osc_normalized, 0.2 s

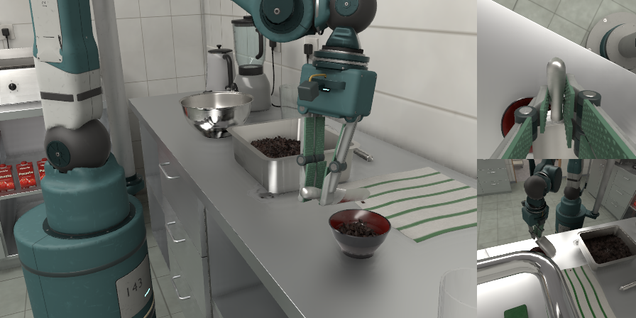R 572 -10 137, -9 -17 -98, -94 34 3, 19. Camera 735 -715 460, -38 86 -34, 92 40 -4

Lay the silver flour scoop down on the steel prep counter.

[-0.149, 0.127, -0.064, 0.077, -0.069, -0.197, 1.00]
